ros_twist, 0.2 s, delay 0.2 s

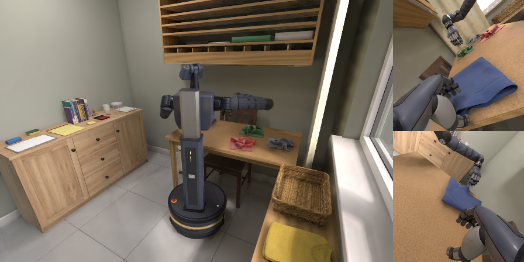R 410 -220 185, 0 0 -100, 42 91 0, 57, tips 15 10 125, 21 83 126, 4 83 125, -12 83 122, -27 85 109. L 588 173 105, -5 -37 -93, 13 92 -37, 52, tips 15 -13 125, 21 -80 125, 4 -81 125, -12 -81 121, -27 -83 110. Base. Camera -1400 -303 788, 90 19 -39, 19 -98 -3

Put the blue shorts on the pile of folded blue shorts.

right_twist: {linear: {x: 0.000, y: 0.000, z: 0.000}, angular: {x: 0.00, y: 0.00, z: 0.00}}
right_gripper: {position: 0.058}
right_thumb: {thumb_x: 0.000, thumb_y: 0.000, thumb_z: 0.000}
right_index: {index_x: 0.000, index_y: 0.000, index_z: 0.000}
right_middle: {middle_x: 0.000, middle_y: 0.000, middle_z: 0.000}
right_ring: {ring_x: 0.000, ring_y: 0.000, ring_z: 0.000}
right_little: {little_x: 0.000, little_y: 0.000, little_z: 0.000}
left_twist: {linear: {x: -0.018, y: 0.024, z: 0.041}, angular: {x: 0.12, y: -0.03, z: 0.15}}
left_gripper: {position: 0.052}
left_thumb: {thumb_x: 0.000, thumb_y: 0.000, thumb_z: 0.000}
left_index: {index_x: 0.000, index_y: 0.000, index_z: 0.000}
left_middle: {middle_x: 0.000, middle_y: 0.000, middle_z: 0.000}
left_ring: {ring_x: 0.000, ring_y: 0.000, ring_z: 0.000}
left_little: {little_x: 0.000, little_y: 0.000, little_z: 0.000}
cmd_vel: {linear: {x: 0.000, y: 0.000}, angular: {z: 0.00}}
